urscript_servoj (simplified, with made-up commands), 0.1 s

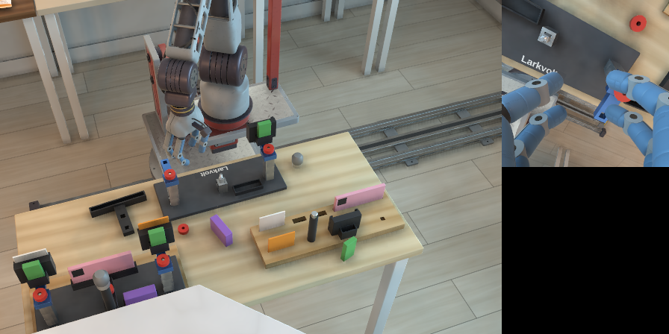R joints 34 -1 125 1 56 28, 623 -198 194, 0 2 -100, 47 -88 -2, 39, tips 18 -27 146, 18 27 146, -18 27 146, -18 -27 147. Torso joints 272. Base. Camera 1684 -419 1311, -63 23 -74, 35 94 0
servoj([0.5871, -0.0087, 2.1885, 0.0203, 0.9738, 0.4853])
rq_move(177)
set_thumb([0.018, -0.027, 0.146])
set_index([0.018, 0.027, 0.146])
set_middle([-0.018, 0.027, 0.146])
set_ring([-0.018, -0.027, 0.147])
set_torso([0.272])
set_base([0.000, 0.000, 0.0000])

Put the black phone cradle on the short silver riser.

servoj([0.6948, 0.0563, 2.1276, 0.0045, 0.9672, 0.4972])
set_thumb([0.018, -0.028, 0.146])
set_ring([-0.018, -0.027, 0.146])
set_base([0.000, 0.000, -0.0001])
